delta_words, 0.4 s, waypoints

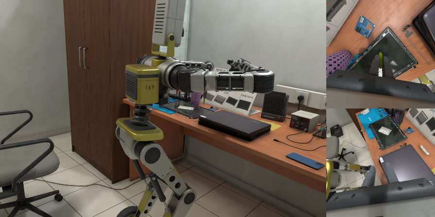R 324 323 1482, -35 71 61, 87 0 49, 30. L 308 457 1856, -3 100 1, -25 1 -97, 10. Base. Camera 1320, 1 29 96, 100 -4 0

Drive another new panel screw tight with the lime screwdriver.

R right 0 L right 39 down 2 near 24 ccw 1 close 10
